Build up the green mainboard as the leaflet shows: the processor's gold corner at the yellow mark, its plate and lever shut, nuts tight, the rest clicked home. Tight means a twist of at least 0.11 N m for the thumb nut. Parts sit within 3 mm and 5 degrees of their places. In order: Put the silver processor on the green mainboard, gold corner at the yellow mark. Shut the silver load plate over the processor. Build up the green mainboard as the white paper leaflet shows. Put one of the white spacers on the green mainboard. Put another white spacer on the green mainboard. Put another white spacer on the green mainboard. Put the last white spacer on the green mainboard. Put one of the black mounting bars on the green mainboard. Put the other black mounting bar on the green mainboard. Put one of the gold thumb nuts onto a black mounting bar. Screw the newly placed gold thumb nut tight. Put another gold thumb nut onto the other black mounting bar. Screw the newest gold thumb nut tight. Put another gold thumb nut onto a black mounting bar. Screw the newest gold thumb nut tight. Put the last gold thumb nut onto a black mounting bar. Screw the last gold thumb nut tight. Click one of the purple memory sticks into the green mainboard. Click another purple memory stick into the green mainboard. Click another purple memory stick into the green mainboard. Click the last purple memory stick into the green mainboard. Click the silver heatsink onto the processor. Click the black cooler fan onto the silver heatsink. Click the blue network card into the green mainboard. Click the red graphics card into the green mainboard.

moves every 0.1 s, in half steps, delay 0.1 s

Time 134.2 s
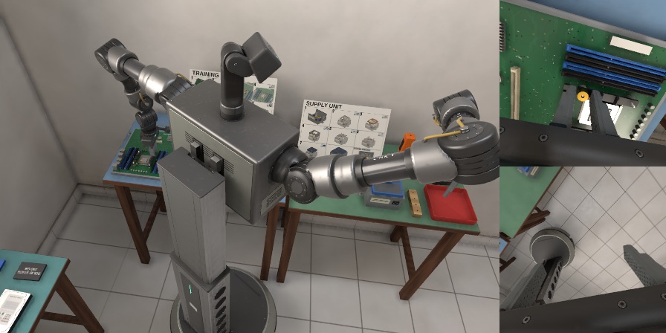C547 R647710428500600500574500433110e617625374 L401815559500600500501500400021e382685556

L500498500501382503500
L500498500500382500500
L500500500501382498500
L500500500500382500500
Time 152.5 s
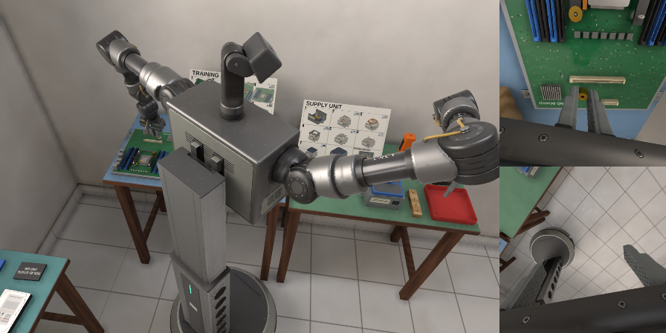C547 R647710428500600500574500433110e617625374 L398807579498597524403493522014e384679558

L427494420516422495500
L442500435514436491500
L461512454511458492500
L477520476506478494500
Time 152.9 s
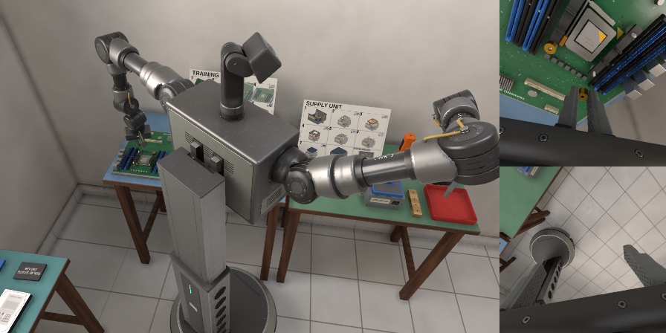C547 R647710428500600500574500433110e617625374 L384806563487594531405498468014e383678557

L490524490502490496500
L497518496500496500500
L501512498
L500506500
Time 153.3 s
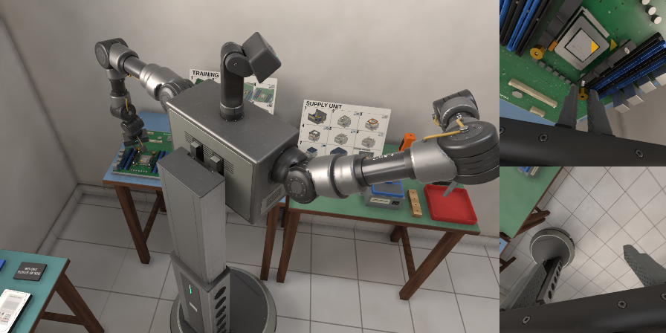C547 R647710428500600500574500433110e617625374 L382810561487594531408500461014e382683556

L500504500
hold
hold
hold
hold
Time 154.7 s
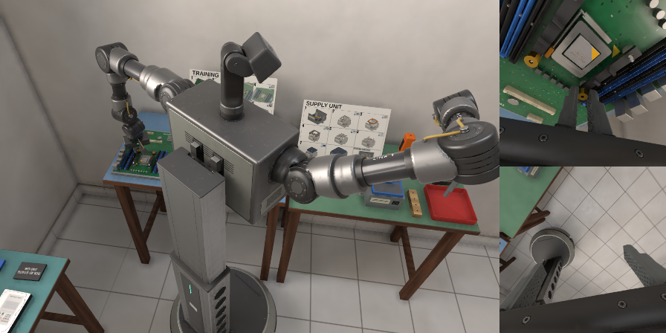C547 R647710428500600500574500433110e617625374 L382814561487594531408500461014e382687555

L500500500
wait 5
L500500500500500500510
L500500500500500500509
hold
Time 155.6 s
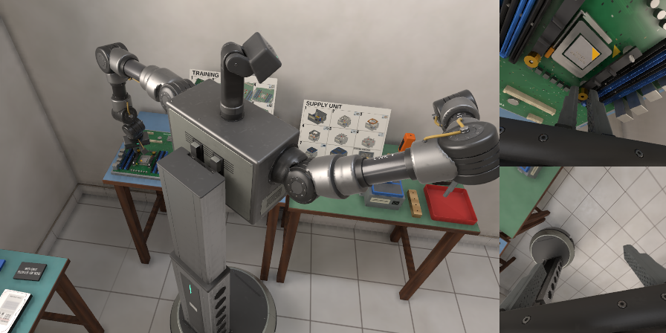C547 R647710428500600500574500433110e617625374 L382814561487594532408500461016e382687555

hold
L501500498495500497500
L500502500485500494500
L499502502476500489500
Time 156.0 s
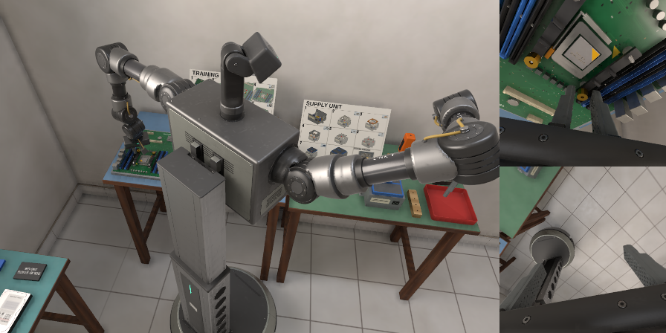C547 R647710428500600500574500433110e617625374 L382815561488595530408500461023e382687555

L499502502470500488500
L500502500468500487500
L498502499470500488500
L500500500478500490486
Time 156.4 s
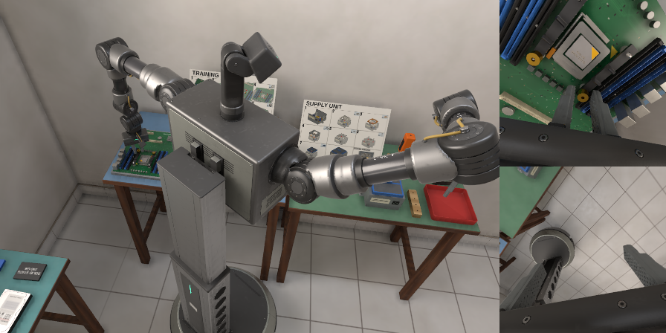C547 R647710428500600500574500433110e617625374 L382815561496599510408500462023e383683556

L500500500488500496500
hold
hold
L500500500500522500500
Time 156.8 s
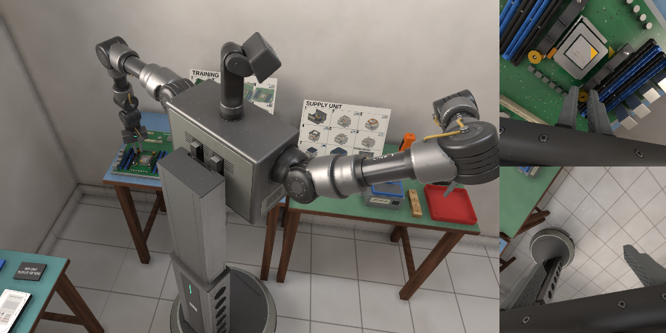C547 R647710428500600500574500433110e617625374 L382815561500600500408500461014e383683557

L500500500500568500495
L500502500500604500500
L500502500500614500500
L500502500500618500500
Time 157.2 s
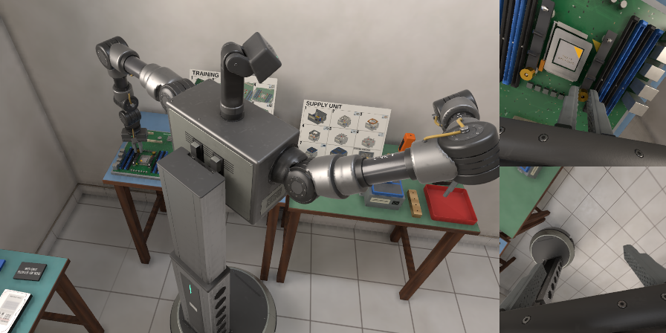C547 R647710428500600500574500433110e617625374 L382815561500600500400500505014e383683557

L500502500498618499500
L500502500498616499500
L498502499500616500500
L500502500500618500500
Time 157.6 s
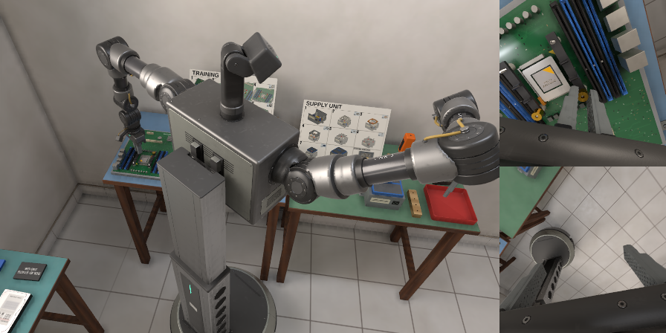C547 R647710428500600500574500433110e617625374 L382815561500600500441500580014e383683557

L500502500500616500500
L500502500500616500500
L500502500500616500500
L500502500500618500500
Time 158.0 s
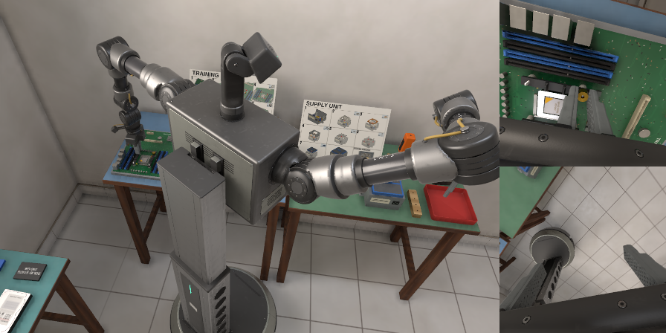C547 R647710428500600500574500433110e617625374 L382815561500600500524500597014e383683557

L500502500500616500500
L500502500500616500500
L500502500500616500500
L500502500500618500500
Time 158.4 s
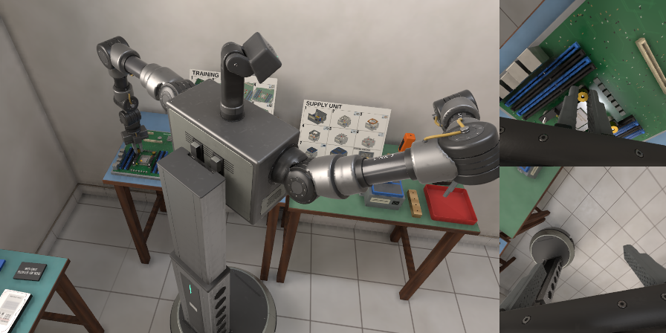C547 R647710428500600500574500433110e617625374 L382815561500600500591500542014e384683557

L500502500498618499500
L500502500498618499500
L500502500500618500500
L500502500500616500500
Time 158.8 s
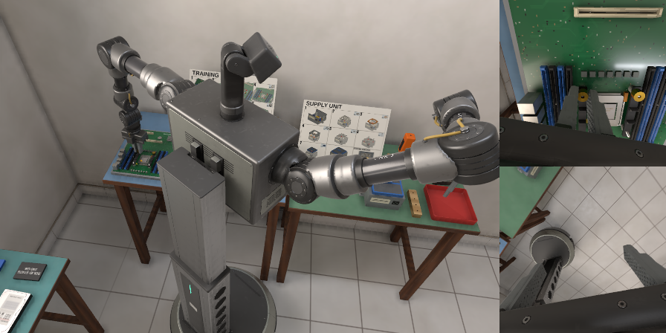C547 R647710428500600500574500433110e617625374 L382815561500600500590500456014e384683557

L500502500500616500500
L500502500500616500500
L500502500498616499500
L500502500498594499510
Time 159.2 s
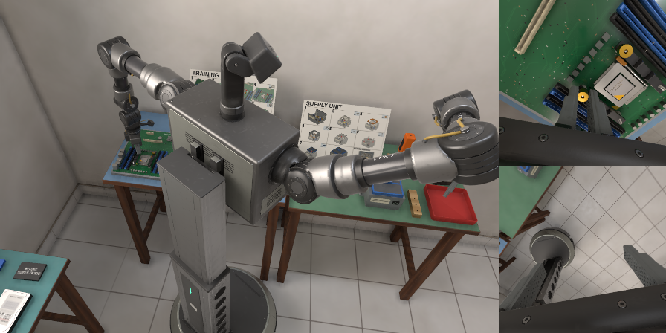C547 R647710428500600500574500433110e617625374 L382815561500600500523500403014e384683558

L500500500500546500507
L500500500500512500500
hold
L500500500500478500500
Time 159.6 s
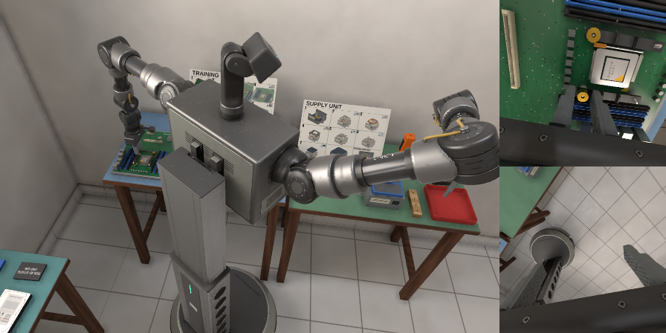C547 R647710428500600500574500433110e617625374 L382816561500600500480500402021e384683558

L500500500500432500500
L500500500500396500500
L500500500500384500500
L500500500502382501500
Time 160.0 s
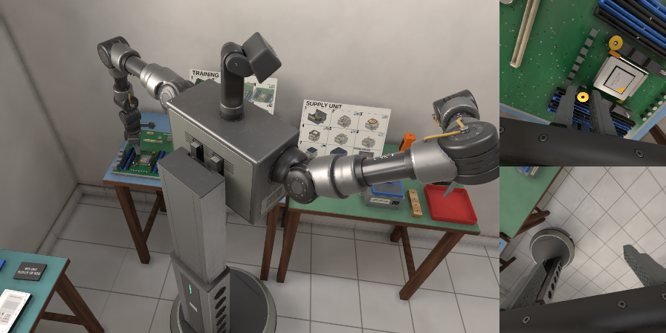C547 R647710428500600500574500433110e617625374 L382816561500600500524500403021e384683558

L500500500502384501500
L500500500500380500500
L500500500500382500500
L500500500500384500500
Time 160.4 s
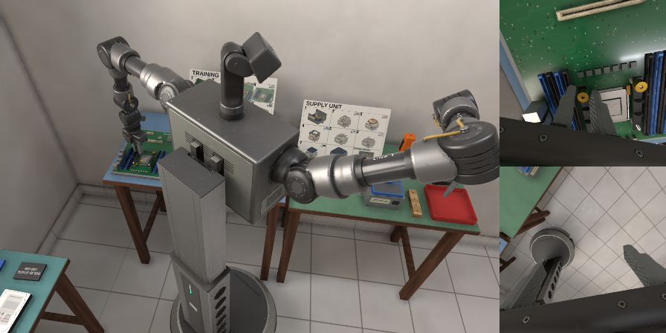C547 R647710428500600500574500433110e617625374 L382816561500600500591500458021e384683557

L501500498500382500500
L500500500502382501500
L500500500502384501500
L500500500500382500500
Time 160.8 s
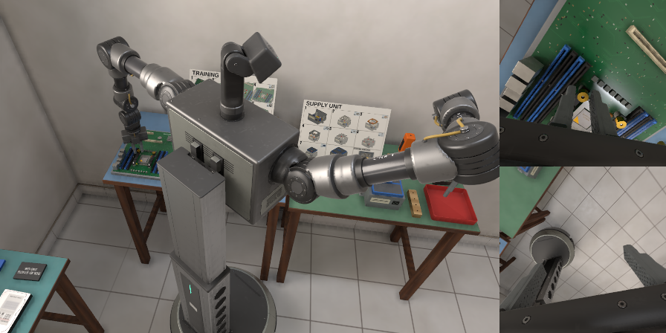C547 R647710428500600500574500433110e617625374 L382816561500600500590500544021e384683557

L500500500500380500500
L500500500500382500500
L500500500500384500500
L500500500500384500500
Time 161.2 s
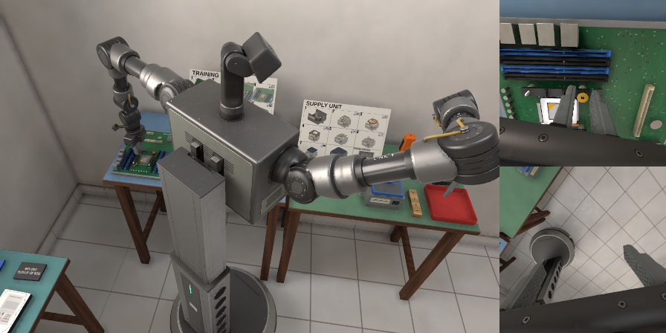C547 R647710428500600500574500433110e617625374 L382816561500600500522500598021e383683557

L500500500500382500500
L500498500500382500500
L500498500500382500500
L500500500500382500500
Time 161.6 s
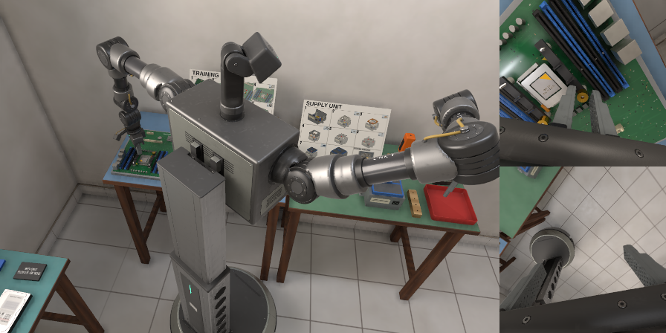C547 R647710428500600500574500433110e617625374 L382816561500600500438500579021e383683557

L499500497500384500500
L500500500500382500500
L502500501500384500500
L500500500500406500488
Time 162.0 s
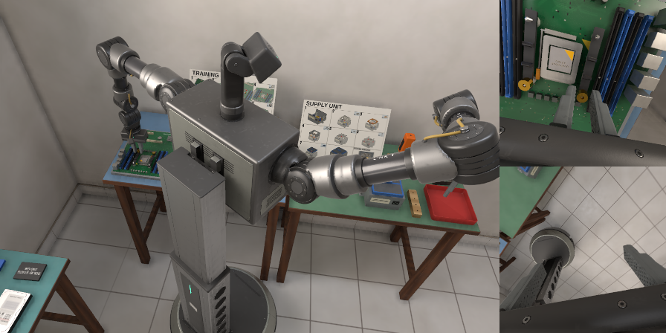C547 R647710428500600500574500433110e617625374 L382816561500600500400500501021e383683557

L498500499500452500500
hold
hold
L500500500500500500500
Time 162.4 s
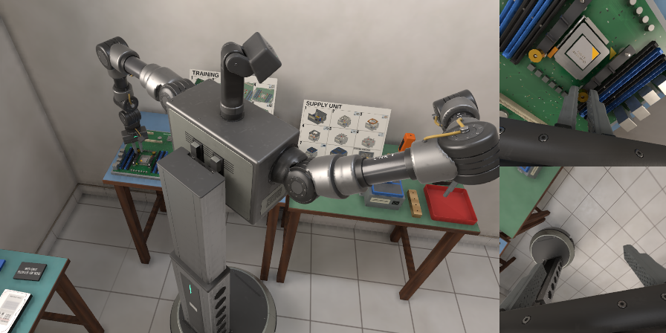C547 R647710428500600500574500433110e617625374 L382816561500600500409500459014e383683557

L500500500500500500495
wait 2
L500500500500550500500
L500500500500600500500
L500500500500616500500
L500500500500616500500
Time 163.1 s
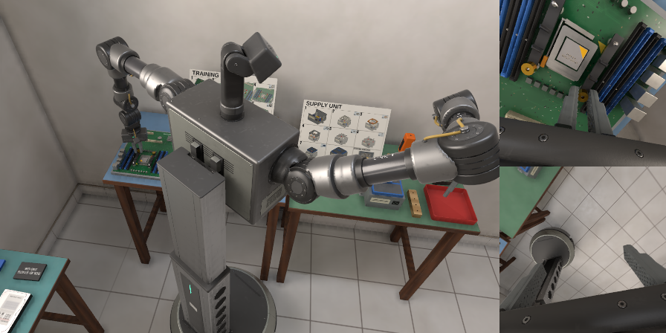C547 R647710428500600500574500433110e617625374 L382816561500600500400500495014e383683557

L498500499500616500500
L498500499500616500500
L498500499500616500500
L498500499500618500500
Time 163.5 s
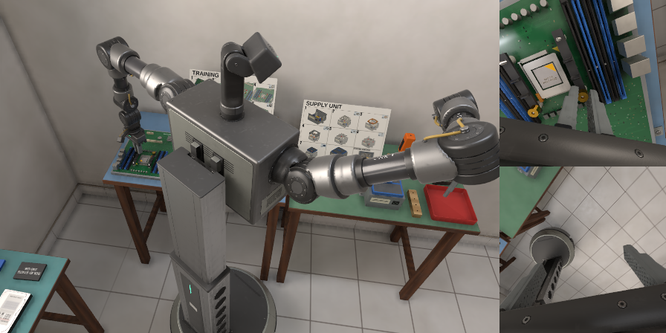C547 R647710428500600500574500433110e617625374 L382816561500600500432500574014e383683557

L500500500499618502500
L500500500499616502500
L500500500500618500500
L500500500500618500500
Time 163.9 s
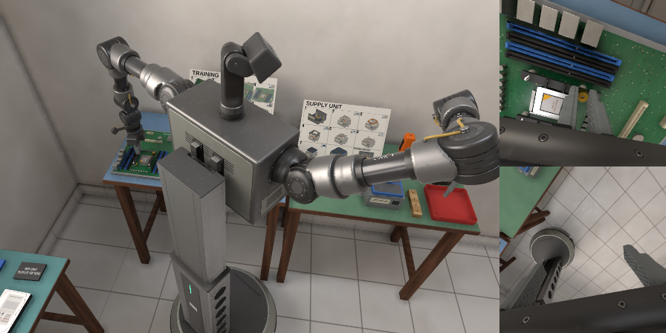C547 R647710428500600500574500433110e617625374 L382816561500600500514500599014e383683557

L498500499500616500500
L498500499498618499500
L500500500498618499500
L500500500500616500500
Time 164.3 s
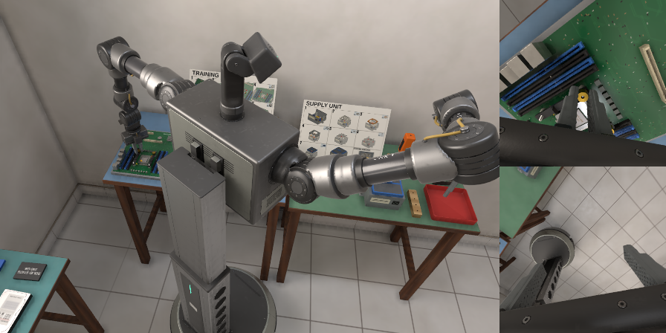C547 R647710428500600500574500433110e617625374 L382816561500600500586500550014e384683557

L500500500500618500500
L500500500500618500500
L500500500500618500500
L500500500500618500500
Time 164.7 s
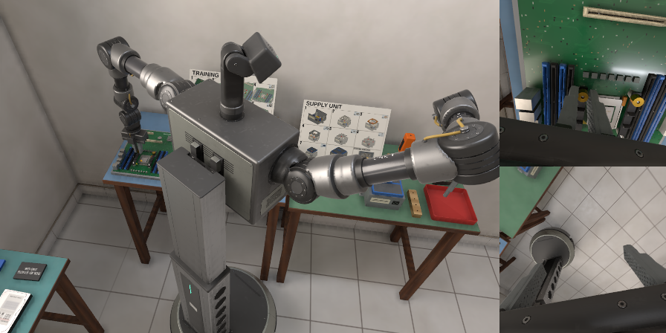C547 R647710428500600500574500433110e617625374 L382816561500600500594500465014e384683557

L500500500500618500500
L500500500500618500500
L500500500498616499500
L500500500498608499510
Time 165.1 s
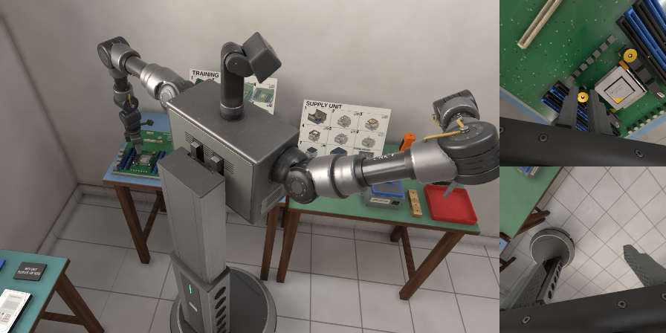C547 R647710428500600500574500433110e617625374 L382816561500600500531500405014e384683558

L500500500500568500507
L500500500500524500500
hold
L498500499500490500500
